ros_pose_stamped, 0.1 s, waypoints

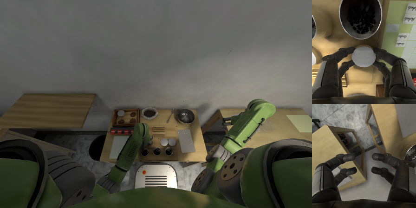R 367 -494 189, 0 0 -100, 43 90 0, 34, tips 18 -25 131, 18 25 131, -18 25 130, -18 -25 130. L 326 84 23, 0 0 -100, 1 100 0, 40, tips 19 28 146, 18 -29 146, -18 -29 146, -18 28 146. Base. Head 0 55. Camera 104 -2 855, 57 0 -82, 0 -100 0
right_pose: {position: {x: 0.3674, y: -0.4937, z: 0.1886}, orientation: {x: 0.221, y: 0.975, z: 0.002, w: 0.001}}
right_gripper: {position: 0.0340}
right_thumb: {thumb_x: 0.0185, thumb_y: -0.0250, thumb_z: 0.1309}
right_index: {index_x: 0.0184, index_y: 0.0249, index_z: 0.1308}
right_middle: {middle_x: -0.0184, middle_y: 0.0250, middle_z: 0.1304}
right_ring: {ring_x: -0.0184, ring_y: -0.0253, ring_z: 0.1304}
left_pose: {position: {x: 0.3260, y: 0.0841, z: 0.0229}, orientation: {x: -0.003, y: -1.000, z: -0.002, w: 0.001}}
left_gripper: {position: 0.0403}
left_thumb: {thumb_x: 0.0191, thumb_y: 0.0276, thumb_z: 0.1457}
left_index: {index_x: 0.0184, index_y: -0.0288, index_z: 0.1460}
left_middle: {middle_x: -0.0184, middle_y: -0.0292, middle_z: 0.1458}
left_ring: {ring_x: -0.0184, ring_y: 0.0285, ring_z: 0.1460}
base: {forward: 0.0000, left: 0.0000, turn_left: 0.000}
head: {pan: -0.002, tilt: 0.959}

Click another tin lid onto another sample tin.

right_pose: {position: {x: 0.3675, y: -0.4931, z: 0.1889}, orientation: {x: 0.222, y: 0.975, z: 0.000, w: 0.002}}
right_gripper: {position: 0.0334}
right_index: {index_x: 0.0184, index_y: 0.0252, index_z: 0.1309}
right_middle: {middle_x: -0.0184, middle_y: 0.0252, middle_z: 0.1305}
right_ring: {ring_x: -0.0184, ring_y: -0.0255, ring_z: 0.1305}
left_pose: {position: {x: 0.3253, y: 0.0817, z: 0.0758}, orientation: {x: -0.001, y: -1.000, z: -0.001, w: -0.002}}
left_gripper: {position: 0.0258}
left_thumb: {thumb_x: 0.0183, thumb_y: 0.0059, thumb_z: 0.1378}
left_index: {index_x: 0.0184, index_y: 0.0036, index_z: 0.1338}
left_middle: {middle_x: -0.0184, middle_y: 0.0037, middle_z: 0.1336}
left_ring: {ring_x: -0.0184, ring_y: -0.0039, ring_z: 0.1339}
base: {forward: 0.0004, left: -0.0006, turn_left: 0.000}
head: {pan: -0.006, tilt: 0.958}
